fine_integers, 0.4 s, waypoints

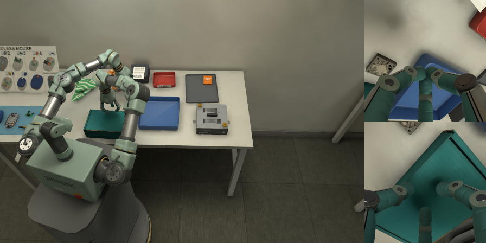R 472 51 128, 0 -3 -100, -90 -44 2, 34, tips 0 -25 147, 22 12 147, -22 13 147. L 671 18 134, 13 -30 -94, 98 -12 18, 0, tips 0 8 147, 6 -3 148, -7 -3 147. Base. Camera -411 -669 1413, 57 19 -80, 31 -95 -1
47242,5135,12794,26430,-16441,198,3382,0,-2460,14677,2173,1231,14655,-2178,1259,14686,67110,1753,13351,21358,18352,-1429,0,0,803,14713,601,-308,14753,-653,-315,14727,0,0,0

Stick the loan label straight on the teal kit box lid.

46912,5052,12954,26447,-16452,236,3355,0,-2453,14680,2156,1290,14697,-2209,1280,14698,66820,1703,13567,21349,18331,-1379,0,0,299,14462,-10,64,14388,-44,47,14363,1125,599,-264
